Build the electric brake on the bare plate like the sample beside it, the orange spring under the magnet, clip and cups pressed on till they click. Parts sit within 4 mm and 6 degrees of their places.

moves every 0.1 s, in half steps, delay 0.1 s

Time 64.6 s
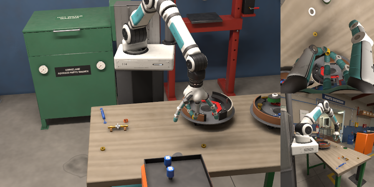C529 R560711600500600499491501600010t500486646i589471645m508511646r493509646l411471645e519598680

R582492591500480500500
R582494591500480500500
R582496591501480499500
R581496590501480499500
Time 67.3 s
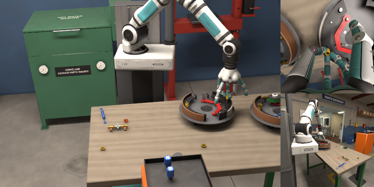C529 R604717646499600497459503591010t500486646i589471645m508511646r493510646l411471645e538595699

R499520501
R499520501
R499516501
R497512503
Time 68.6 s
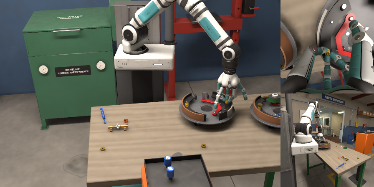C529 R604724646499600497459503591011t500486646i589471645m508511646r493510647l410471645e540598697

Rt500499500m501501500
Rt500499500r499501500
Rt500498500m501501500
Rt500496500m502503499r497503499
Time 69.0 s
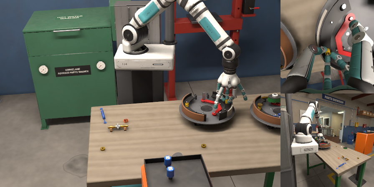C529 R604724646499600497459503591013t500485646i589471645m509513646r493511646l411471646e540598697

Rt500495500
Rt500495501m501502500r497504500
Rt500495501r497503500
Rr497503501
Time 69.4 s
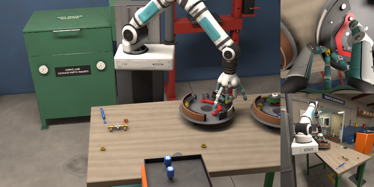C529 R604724647499600497459503591019t500483645i589471645m511515646r491514645l411471646e540598697

Rt500495502m500499500
Rt500496502i524493484m500500501r496503502l479493486
Rt500499501i523493485m499499500r498500501l477492484
Rt500503499i515495490m497496498r500497499l485495489
Rt500507497i496501503m495494496r502495498l500500499
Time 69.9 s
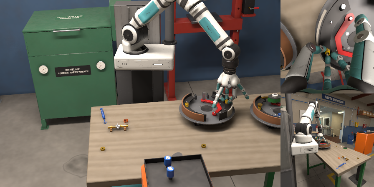C529 R604723646499600497459503591019t500482645i608465633m511515647r491515645l393465634e540598697

R500490503i494502505l506502505
R499478501t500503498i494502505m498497498l506502505
R489464501500506500500t500498501i494502504m501501500r498502501l506502504
R472454498500516500500t500497502m502502501r498503502l503501502
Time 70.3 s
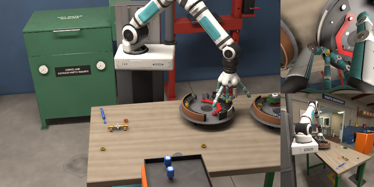C529 R604721646499600497459503591012t500486644i603466637m508511644r492511644l397466638e538596698

R446456494500532500500t500498501i498501501m501501501
R417470487500550500500r499500501
R399486483500562500500t500498501i514496489m502503501r498502501l488496490
R396496484500566500500m502503501l489496491
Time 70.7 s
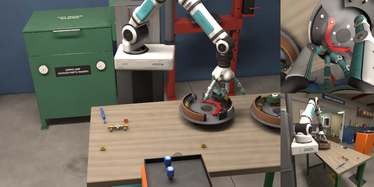C529 R590713644499600497487503599017t500483645i600468639m509513645r490514646l399467639e528588700

R400498485501568501500i510497492m502502501l490497492
R402498486501570501500t500499501i504498496
R402498486500570500500
R403498485500570500500
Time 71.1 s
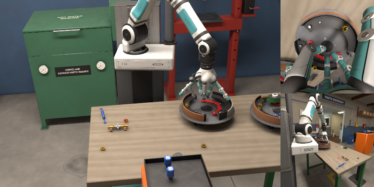C529 R569713641498600499538502593022t500481647i612464629m511515646r489515646l387463629e518584701

R406498485500570500500
R407498486500570500500
R407498486500572500500
R406498487500572500500
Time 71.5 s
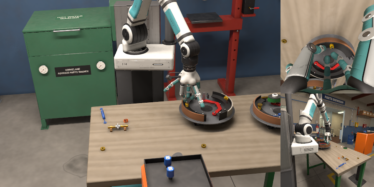C529 R549713637498600500580501560022t500481647i613463629m511515646r489515646l387463629e509581701

R407498486499572501500
R407498486499572501500
R409498487500572500500
R407498486500572500500
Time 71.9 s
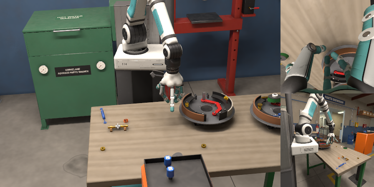C529 R529713634499600501599501510022t500481647i613463629m511515646r489515646l387463629e502579702

R406498487500572500500
R407500486499572501500
R407502486499570501500
R404504486499570501500
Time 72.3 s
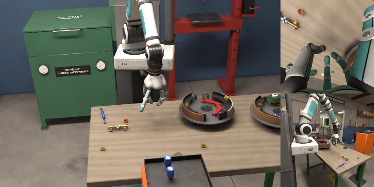C529 R509713630500600501590501457022t500481647i613463629m511515646r489515646l387463629e495579701

R404506486499570501500
R404508486499570501500
R402514486500568500500
R400522485500566500500
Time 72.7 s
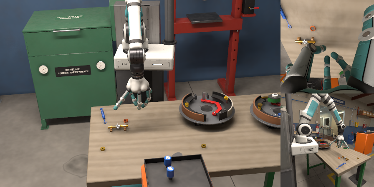C529 R488715627500600501556500417022t500481647i613463629m511515646r489515646l387463629e489581697

R406532487499562501500
R419540488499554501500
R442546493499540501500
R466548496499524501500
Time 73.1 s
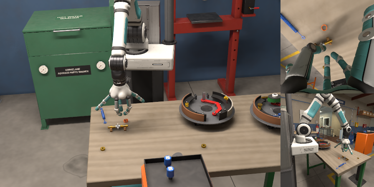C529 R470723624501600500516500401022t500481647i613463629m511515646r489515646l387463629e481585689

R484538499499512501500
R494522503
R500510503
R500504503
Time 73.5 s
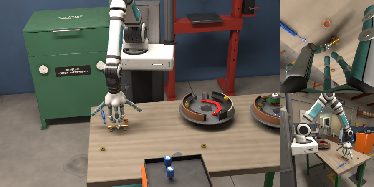C529 R466730623500600500508500400022t500481647i613463629m511515646r489515646l387463629e480588685

hold
hold
R500502503t500496500m502503500r498503500
R502508504t500494500m503505500r497505500
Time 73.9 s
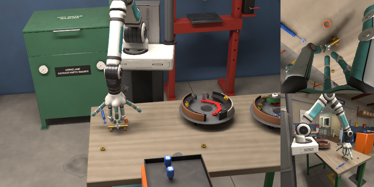C529 R467731623500600500508500400023t500480647i613463629m512516646r488516646l387463629e480588685

R502516504
R502520504
R500524503
R500524503
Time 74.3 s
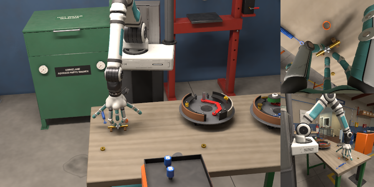C529 R467736624500600500508500400033t500475647i613463629m514520646r486520646l387463629e479590682

R499522501
R499518501
R497512503
R499506504
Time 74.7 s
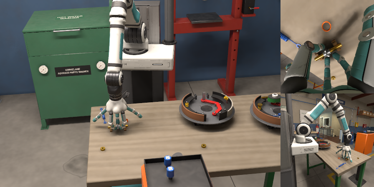C529 R467740624500600500508500400033t500475647i613463629m514520646r486520646l387463629e479593679

R500502503
hold
R499500501
hold
hold
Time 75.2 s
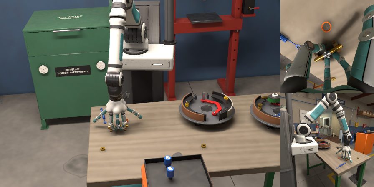C529 R467741624500600500508500400033t500475647i613463629m514520646r486520646l387463629e479593679

hold
Rt500504500m498497500r501498500
Rt500506500m497496500r502496500
hold
Rt500506500m497496500r503496500
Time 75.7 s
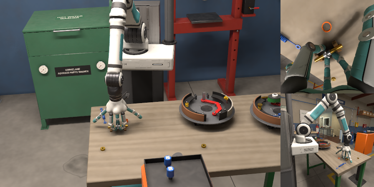C529 R467741624500600500508500400026t500480647i613463629m512517647r487518646l387463629e479593679

Rt500506500m499498500r503496500
Rt500506500m500500499r503496500
Rt500503498i500500501m498497498r501498498
Rt500507495i498501503m495493496r504494496l502501502
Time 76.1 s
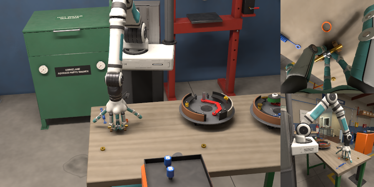C529 R467740624500600500508500400022t500484648i613463629m512517647r489516647l387463629e479593679

Rt500511492i494502505m492489494r506491494l506502505
Rt500512492m493489494r507490494l507502506
R499496501t500512493i491503507l506502505
R499492501i495502504m495490495r505491495l506502505
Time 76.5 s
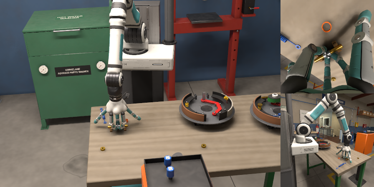C529 R467741624500600500508500400019t500485646i603466637m510515646r490515646l393465635e479593679

R499486501i497501502l506502505
R500476503l506502504
R500460503
R503438503
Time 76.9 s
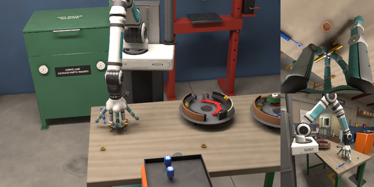C529 R467736624500600500508500400019t500485646i597469642m510515646r490515646l401468640e479590682

R515420508i503499498r504490495l505501503
R532404516l506502504
R556414527
R584444539
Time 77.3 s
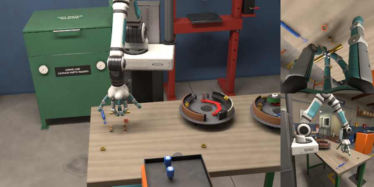C529 R474718627500600499508499400019t500485646i597468642m510515646r490515646l406469643e485581697

R600474545
R606492548m496490495l500500499
R607498549
R607500549m496489495l500500499
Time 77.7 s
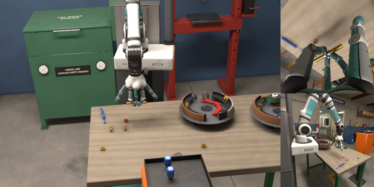C529 R497714636499600500508500400018t500484646i598468641m510515646r490515646l407470644e492577706

R607500549l503501501
R607500549
R606498548
R606498548
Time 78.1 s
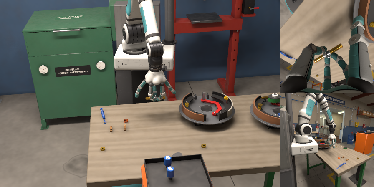C529 R520714647499600499508500400018t500484646i598468641m510515646r490515646l410471644e498576711

R607500549
R607500549
R608500547
R608500547
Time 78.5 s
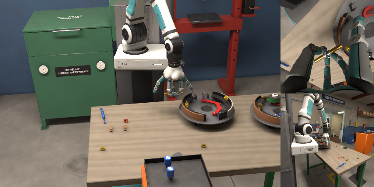C529 R543714657499600499508499400018t500484646i598468641m510515646r490515646l410471644e505576713

R608500547
R608498547
R603500545
R594504542
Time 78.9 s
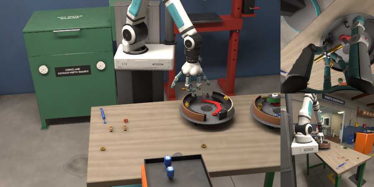C529 R566715667499600499508499400018t500484646i598468641m510515646r490515646l410471644e514578714

R571516532m497489494r503490494l501500501
R538532518
R513534506
R501522501
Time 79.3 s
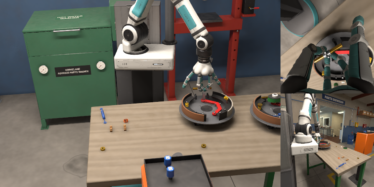C529 R577720671499600500508500400018t500484646i598468641m510514646r490514645l411471645e522581712

R499510499
hold
hold
R499498501
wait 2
Rr502490496
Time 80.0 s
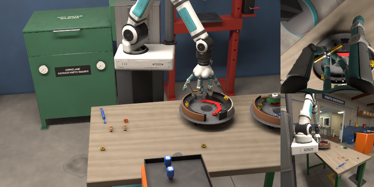C529 R577722671500600500508500400018t500484646i598468641m510514646r490514645l411471645e523582711

hold
hold
R496500502500498494500
R496502502502498489500
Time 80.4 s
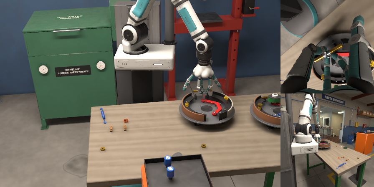C529 R577722671501600500509500400018t500484646i598468641m510514646r489514646l411471645e522582711

R494502500502498489500
R497502497500498492500
R497504500
R499506501
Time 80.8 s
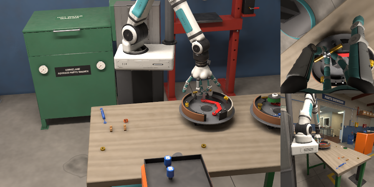C529 R576723671508600501510500400018t500484646i598468641m510514646r489514646l411471645e521581710

R499506501
R499504501
R499504501
R499504501m498489495
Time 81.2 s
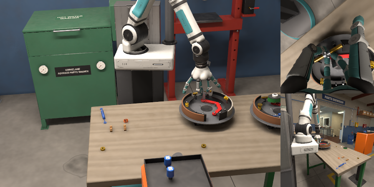C529 R576725671507600501510500400018t500484646i598468641m510514646r489514646l411471645e522582710

R499506501
R497508500
R497508500
R499506501
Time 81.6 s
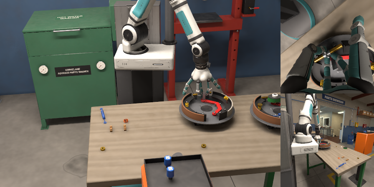C529 R576727671507600501510500400018t500484646i598468641m510514646r489514646l411471645e523583709

R499504501
R499502501
hold
hold
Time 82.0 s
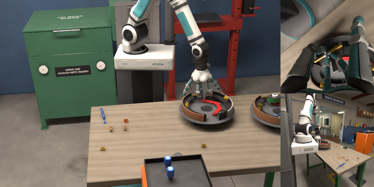C529 R577728671507600500510500400018t500484646i598468641m510514646r489514646l411471645e524583708

hold
hold
R496500502
hold
R497500500
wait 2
Rt500510495m498492496r501493497
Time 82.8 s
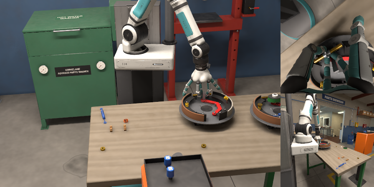C529 R576728671507600500510500400018t500484646i598468641m511514646r490514645l411471645e524583708

Rt500503499i501500500m499497499r500498499
Rt500499500m500501500r500501500
Rm501501500
Rt500500499r499501500
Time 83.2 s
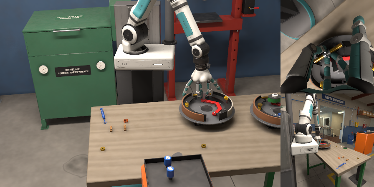C529 R576728671507600501510500400021t500482647i598468641m511516646r490515646l411471645e524583708

R499498501t500500499i499500501m501501500
Rt500498500m502502500r497502500
R499494501t500497500i499500501m502502500r498502500
R499484501t500498500
R496472502t500498500i506498495l490497495
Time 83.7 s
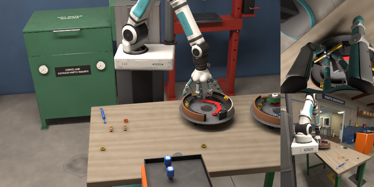C529 R576727671507600501510500400027t500479646i597468642m513517646r487517646l411471645e523583709

R487454499500494500500i509497493r500500501l487496492
R471446493500488500500i508498494r500500501l483495489
R436462485500478500500i513496490l485495489
R404486478500468503500l489496491
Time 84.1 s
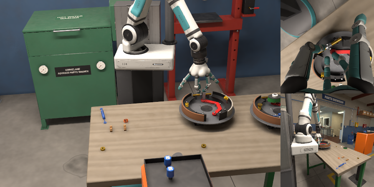C529 R570718669508600501519500402028t500478646i603467638m513518646r487518647l394466635e514578713

R390498473500462503500r500501500
R387500473499460501500i506498494l498499498
R386500474499460501500i504499496l496499496
R387498475499458504500i504499496l496499496
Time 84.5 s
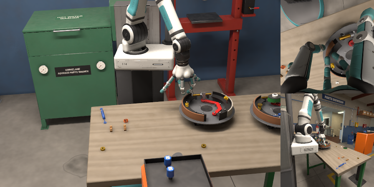C529 R546717663506600503546500411028t500478647i609465632m513518646r487518647l390464632e504576714

R387498475499458504500i502499498
R386500477497458503500l496499497
R384500481497456503500
R385500484497456503500i504499496l497499497
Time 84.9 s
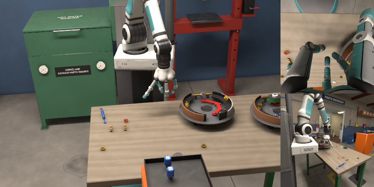C529 R522717658504600503572499430028t500478647i609465633m513518646r487518647l388464630e497575716

R386500485497456503500l499500499
R385500487499456504500
R384498491499456504500i502499498
R384498494497456503500
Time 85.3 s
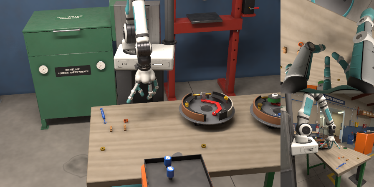C529 R497717656502600503590499457028t500478647i609465632m513518646r487518647l387463629e492574716

R382498496497458503500
R382500498497458503500i504499496
R382500498497458503500
R383500501497458503500
